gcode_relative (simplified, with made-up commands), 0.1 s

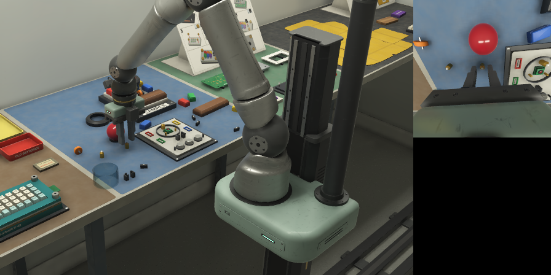R 163 -417 35, 0 0 -100, -100 0 0, 25. Base. Camera 1028 763 883, -62 -61 -50, -71 70 3

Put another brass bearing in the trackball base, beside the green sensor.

G91 G1 X-0.1 Y0.7 Z-3.0
